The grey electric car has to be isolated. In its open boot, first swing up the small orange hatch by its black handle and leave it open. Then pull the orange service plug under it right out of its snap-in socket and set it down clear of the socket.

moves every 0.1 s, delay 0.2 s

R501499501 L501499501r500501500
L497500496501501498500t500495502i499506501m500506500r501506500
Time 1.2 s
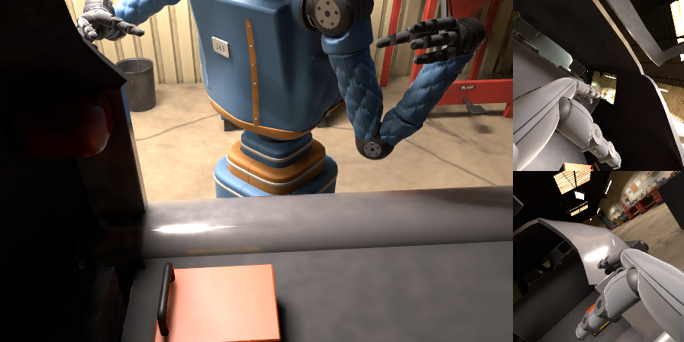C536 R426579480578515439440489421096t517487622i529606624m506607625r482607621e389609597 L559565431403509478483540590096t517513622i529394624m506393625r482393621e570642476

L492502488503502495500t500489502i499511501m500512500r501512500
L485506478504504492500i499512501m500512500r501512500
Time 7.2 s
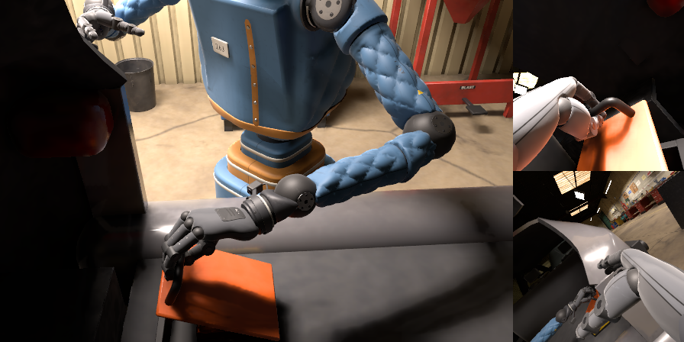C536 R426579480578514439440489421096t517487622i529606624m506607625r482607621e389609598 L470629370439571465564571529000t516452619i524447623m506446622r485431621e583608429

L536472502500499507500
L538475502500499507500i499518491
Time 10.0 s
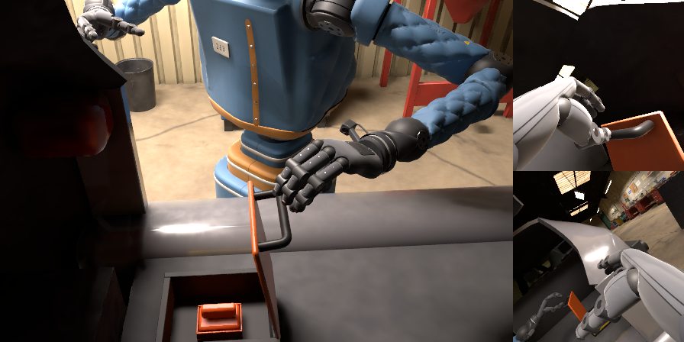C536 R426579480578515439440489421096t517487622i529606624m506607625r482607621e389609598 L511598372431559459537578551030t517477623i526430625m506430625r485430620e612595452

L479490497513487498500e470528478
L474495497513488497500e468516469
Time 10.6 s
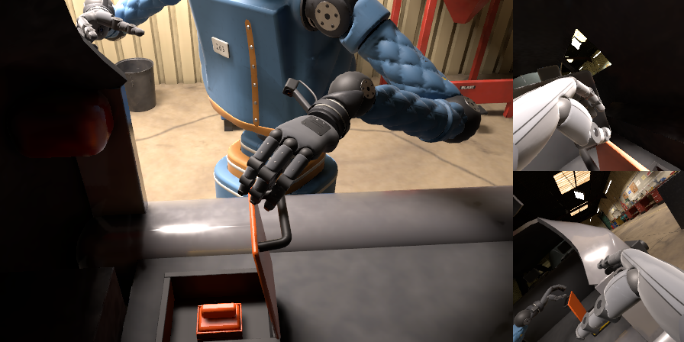C536 R426579480578515439440489421096t517487622i529606624m506607625r482607621e389609597 L493598369448576462522555580030t517477623i526430625m506430625r485430620e592608436

L467523500511491490500
L469528501511491489500
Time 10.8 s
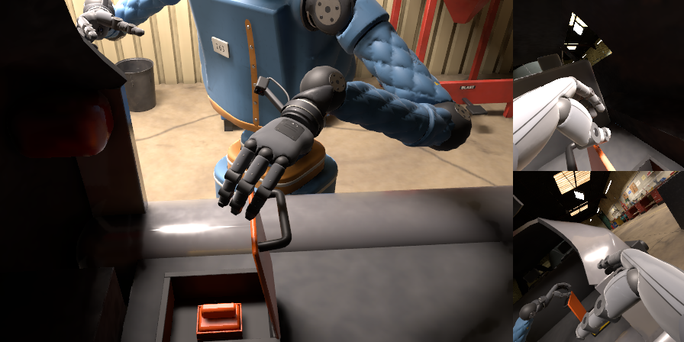C536 R426579480578515439440489421096t517487622i529606624m506607625r482607621e389609597 L489601368455581464520549585030t517477623i526430625m506430625r485430620e583608429

L471532503511491489500e457499480
L476536504510492488500e470485479
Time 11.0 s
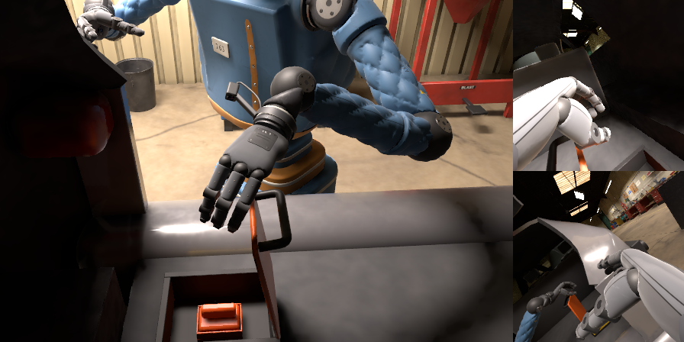C536 R426579480578515439440489421096t517487622i529606624m506607625r482607621e389609597 L482608368464588468517540590030t517477623i526430625m506430625r485430620e572610425

L483539504509491487500e475482481
L491543505508490488500e477486486
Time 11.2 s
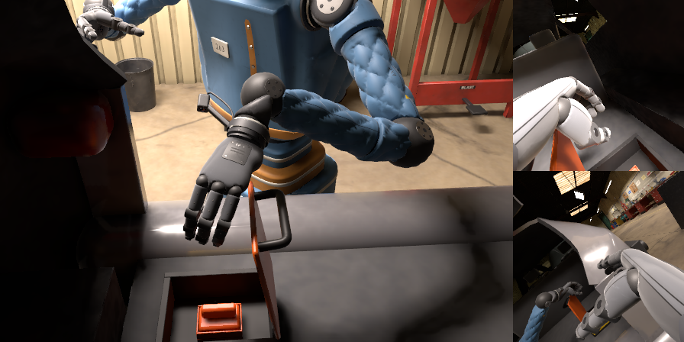C536 R426579480578515439440489421096t517487622i529606624m506607625r482607621e389609597 L477616369474593473514532594030t517477623i526430625m506430625r485430620e566607420

L497546505507489488500e479492491
L505548505506488489500e482494493
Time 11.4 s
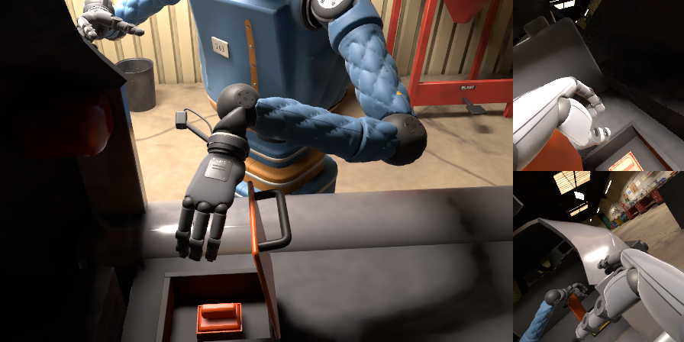C536 R426579480578515439440489421096t517487622i529606624m506607625r482607621e389609598 L475625370485596477509525597030t517477623i526430625m506430625r485430620e561604417

L510546505504487490500e485496495
L512537504502489493500e489498497
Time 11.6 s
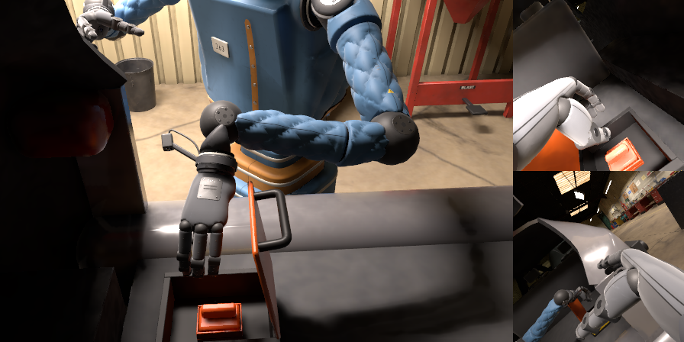C536 R426579480578515439440489421096t517487622i529606624m506607625r482607621e389609598 L476636371495598480502520598030t517477623i526430625m506430625r485430620e557603415

L510525504501491496500e492499499
L507512502500495498500
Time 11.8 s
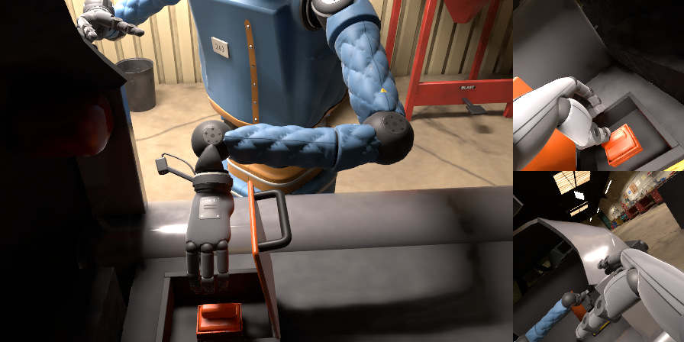C536 R426579480578515439440489421096t517487622i529606624m506607625r482607621e389609597 L479646372503598482492518598030t517477623i526430625m506430625r485430620e555602415

hold
L501500501
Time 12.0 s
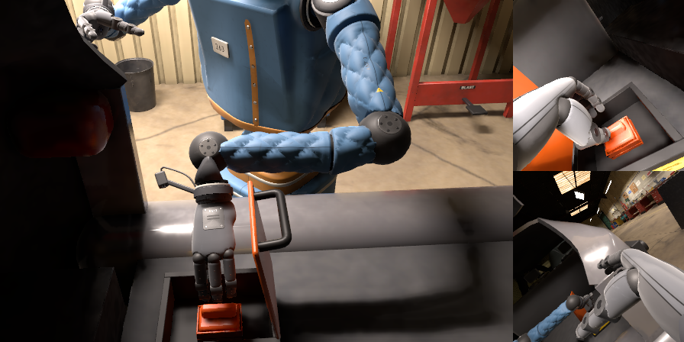C536 R426579480578514439440489421096t517487622i529606624m506607625r482607621e389609598 L480648372505598482490518598030t517477623i526430625m506430625r485430620e554602415

hold
hold
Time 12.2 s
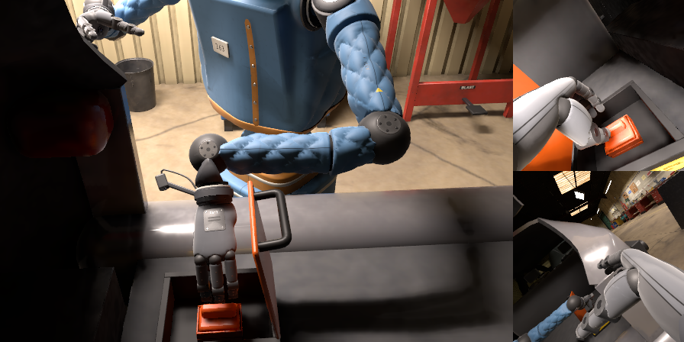C536 R426579480578514439440489421096t517487622i529606624m506607625r482607621e389609598 L480649372505598482490519598030t517477623i526430625m506430625r485430620e554602415

hold
L501497501
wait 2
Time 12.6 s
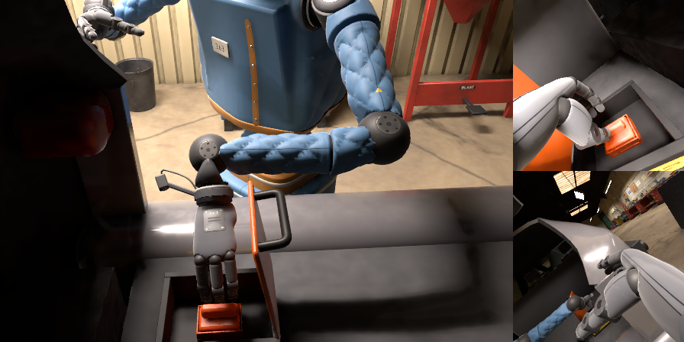C536 R426579480578514439440489421096t517487622i529606624m506607625r482607621e389609598 L480649372505598482490518598030t517477623i526430625m506430625r485430620e554602415

L500498501
hold
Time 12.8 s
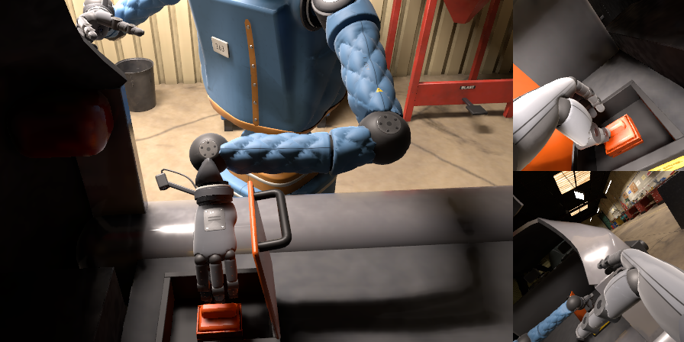C536 R426579480578515439440489421096t517487622i529606624m506607625r482607621e389609598 L480648372505598482490518598030t517477623i526430625m506430625r485430620e554602415

hold
L501509499t500499500i500501500r500503501
L502519497t501492499i500505499m500502499e497501500
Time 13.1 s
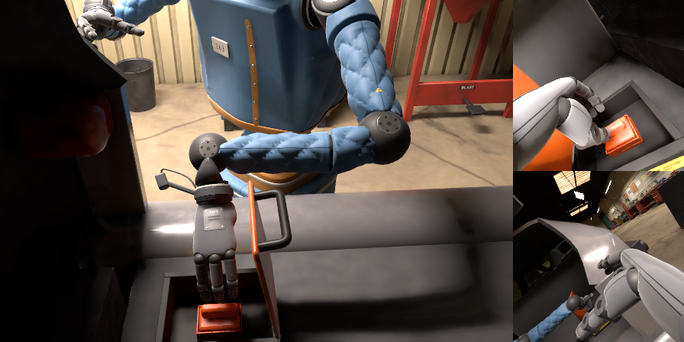C536 R426579480578515439440489421096t517487622i529606624m506607625r482607621e389609598 L480649372505598482490519598030t517477623i526430625m506430625r485430620e554602415

L502524497t500498500i500502500m500502500r500501500e496499498
L501522497500501500500t500494499i500503499r500501500e495499498
